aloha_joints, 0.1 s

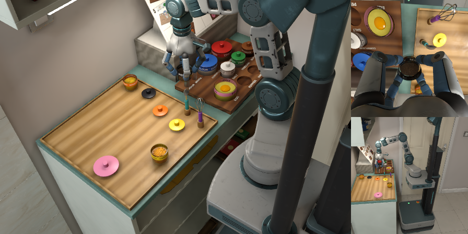R joints 70 -67 11 103 -2 66 -46, 477 -169 974, 0 1 -100, 71 70 1, 49, tips 0 -34 156, 34 0 157, 0 34 157, -34 0 157. Torso joints 556. Base. Camera -188 668 1838, 46 -53 -72, -80 -60 -7
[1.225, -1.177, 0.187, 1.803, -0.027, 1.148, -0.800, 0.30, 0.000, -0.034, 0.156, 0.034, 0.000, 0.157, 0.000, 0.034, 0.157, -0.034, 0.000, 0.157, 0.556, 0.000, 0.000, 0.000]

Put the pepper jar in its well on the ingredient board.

[1.316, -1.146, 0.154, 1.854, -0.017, 1.135, -0.929, 0.21, 0.000, -0.011, 0.145, -0.005, 0.000, 0.136, 0.000, -0.005, 0.135, 0.004, 0.000, 0.136, 0.556, 0.000, 0.000, 0.000]
